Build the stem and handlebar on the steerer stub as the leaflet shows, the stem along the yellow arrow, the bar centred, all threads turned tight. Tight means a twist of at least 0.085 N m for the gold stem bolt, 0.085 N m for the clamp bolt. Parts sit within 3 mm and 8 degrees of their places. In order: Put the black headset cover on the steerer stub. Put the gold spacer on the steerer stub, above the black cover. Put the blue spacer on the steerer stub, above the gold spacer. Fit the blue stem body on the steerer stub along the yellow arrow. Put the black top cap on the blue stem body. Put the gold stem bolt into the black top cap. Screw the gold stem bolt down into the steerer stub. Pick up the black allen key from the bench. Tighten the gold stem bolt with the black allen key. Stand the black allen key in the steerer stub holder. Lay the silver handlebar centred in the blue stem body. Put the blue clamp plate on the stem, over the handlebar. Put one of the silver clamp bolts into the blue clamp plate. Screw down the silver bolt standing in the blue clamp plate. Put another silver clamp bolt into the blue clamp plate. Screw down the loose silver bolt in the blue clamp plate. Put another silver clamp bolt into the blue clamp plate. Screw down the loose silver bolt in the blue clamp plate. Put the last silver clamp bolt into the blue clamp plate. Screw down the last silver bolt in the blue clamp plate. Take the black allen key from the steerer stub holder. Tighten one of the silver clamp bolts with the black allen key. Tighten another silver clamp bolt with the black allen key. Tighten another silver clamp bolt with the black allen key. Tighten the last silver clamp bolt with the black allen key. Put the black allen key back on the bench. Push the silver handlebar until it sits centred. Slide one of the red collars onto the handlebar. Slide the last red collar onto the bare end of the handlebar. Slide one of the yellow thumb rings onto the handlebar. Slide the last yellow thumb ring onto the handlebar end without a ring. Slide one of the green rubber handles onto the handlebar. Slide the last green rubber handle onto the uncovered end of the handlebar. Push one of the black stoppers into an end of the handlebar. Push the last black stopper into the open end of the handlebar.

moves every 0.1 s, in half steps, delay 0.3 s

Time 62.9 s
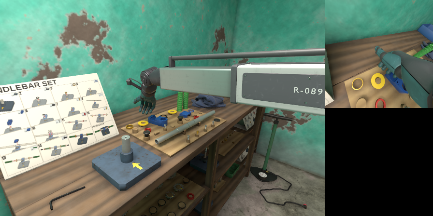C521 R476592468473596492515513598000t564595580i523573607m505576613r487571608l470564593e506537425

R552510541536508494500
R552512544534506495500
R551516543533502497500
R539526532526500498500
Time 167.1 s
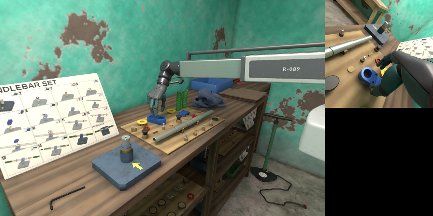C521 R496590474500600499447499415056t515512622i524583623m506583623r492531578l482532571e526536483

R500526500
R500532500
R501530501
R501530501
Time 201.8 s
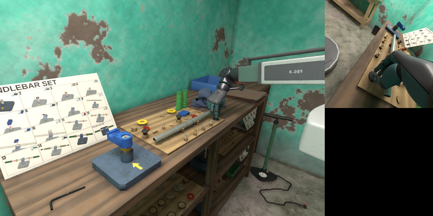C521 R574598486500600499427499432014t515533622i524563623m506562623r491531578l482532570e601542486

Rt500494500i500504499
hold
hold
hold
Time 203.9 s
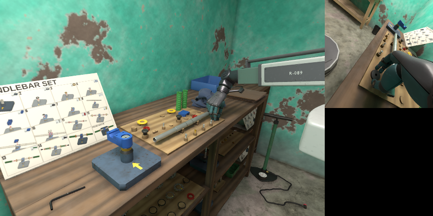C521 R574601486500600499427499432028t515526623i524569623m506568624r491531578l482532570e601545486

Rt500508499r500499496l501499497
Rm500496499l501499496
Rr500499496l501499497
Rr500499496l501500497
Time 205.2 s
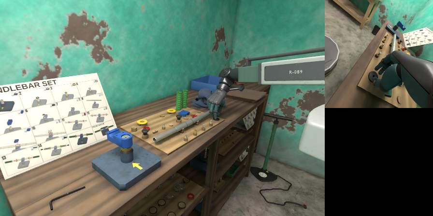C521 R574598486500600499427499432015t515533621i523565622m506561622r492530572l483531563e601542486

Rt500503500i501497500m500496500
Rt500504500i501495499m500495500
Rt500504500i500495499m500495500
Rm500495500
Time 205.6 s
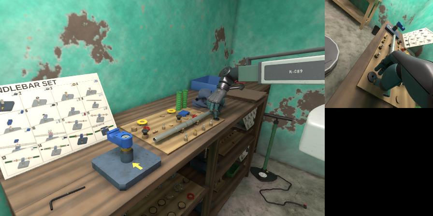C521 R574598486500600499427499432011t515535622i523563623m506558623r492532577l482532570e601542486

Rt500503500i500499500m500496500
Rt500504500
hold
Ri500499500
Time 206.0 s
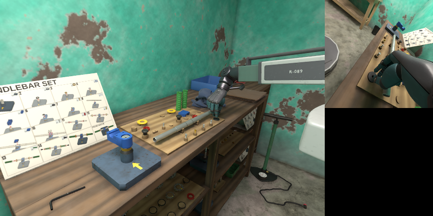C521 R574598486500600499427499432002t515538622i524559622m506553623r492532578l481532570e601542486

Rt499495502i500506501m500497498
Rt499480504i498520502m499490489
Rt499461503i496531500m499486476
Rt501463500i492537495m500488472
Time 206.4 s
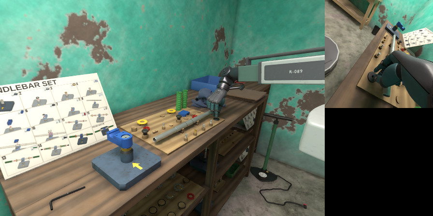C521 R574598486500600499427499432000t515540622i524559622m506551623r492532578l481532570e601542486

Rt501470497i496522496m501494476
Rt500482497i495515496
Rt499489497i498506498
Rm500501497
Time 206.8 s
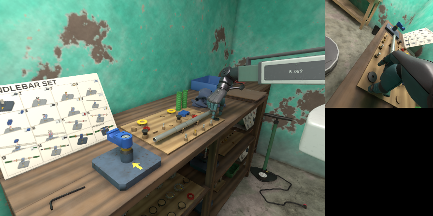C521 R574598486500600499427499432051t516501625i518598621m506536594r492532578l481532570e601542486

R500494500
R500468500
R501444501499502499500
R500444503499510496500
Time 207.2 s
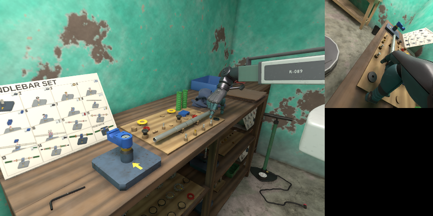C521 R574597486500600499427499432065t515490622i516604618m506536587r492532578l481532570e601541486

R499460501502520493500
R497478500503528489500
R499492501502532487500t501503500i500498500
R499498501502534487500t501507500i500495501
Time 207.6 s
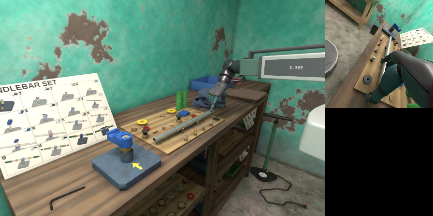C521 R574586486503600499422502438065t515490622i516604618m506537587r492532578l481532570e601532484

R499498501503534486500t500510500i499492502
R499498501502534484500t500511500i500491503
R497500503502534487500t500509497i500491501
R497500503503534486500t500511490i500489494
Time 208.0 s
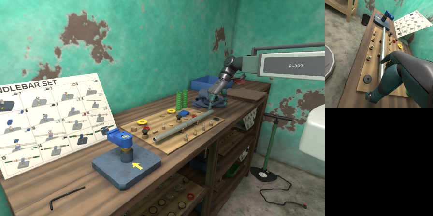C521 R574585486512599499410510457059t515495622i516600619m506537587r492532578l481532570e601529480

R499498501503534486500t500510487i500489488
R499498501503534486500t501509489i501489485
R499500501503534486500t500506493i500497493
R497500503503532486500t501505496i501497494
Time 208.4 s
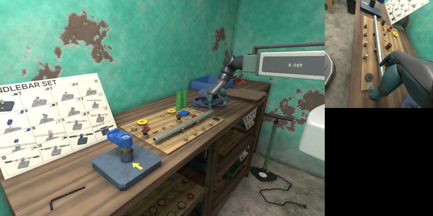C521 R573585486524597495404523485035t516511613i515585616m506537587r492532578l481532570e599527474

R497500503503532486500t500502499i500498499m500499500r500499500l501500500
R500500503503534486500t500503499i501495498m501498496r500499496l501500497
R500500503502534487500t500501500i500498499m501500500r500499500l501500501
R500500503502534487500t500503499m500500499r500500499l500500501
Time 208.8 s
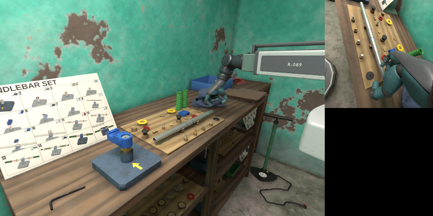C521 R573585486533594490406534510026t516517606i516579606m506537587r492532578l482532570e595525470

R500500503503534489500t500500499i500501499m500501502r500500502l500501502
R500498503507532496500t500499500
R501498501510532502500t500499500
R501498501511532506500
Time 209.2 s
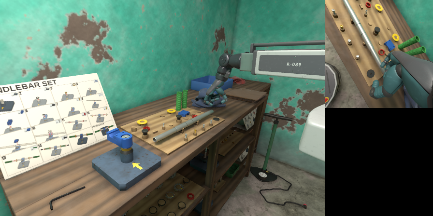C521 R574584486538591482416542535022t516519606i516577605m506536585r492531578l482532570e592525467

R501498504512532510500
R498500510512534510500
R494500514512534507500
R489498518512534507500
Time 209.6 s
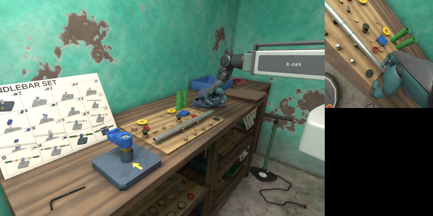C521 R573584486530594481426535558023t516518606i516578605m507536586r492531578l482533570e594524462

R488498522511534509500
R488500522511534509500
R488500522511534506500
R489498518511534506500
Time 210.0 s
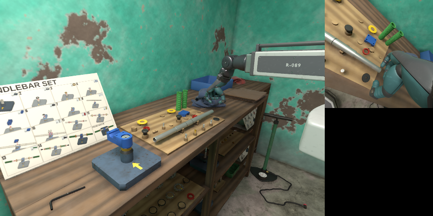C521 R571584490519597483443525578023t516519606i516578605m507536586r492531578l482533570e594525458

R491498514508534506500
R493498510508536506500
R494500508508536506500
R496500504507536504500
